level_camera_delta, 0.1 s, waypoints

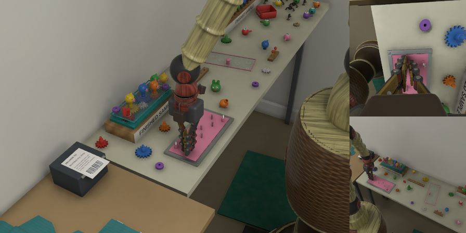R 17 896 982, 1 100 0, -86 1 52, 5. Base. Camera 931, -1 62 78, 100 2 0

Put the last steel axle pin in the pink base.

R500508500501500500495 B500500500
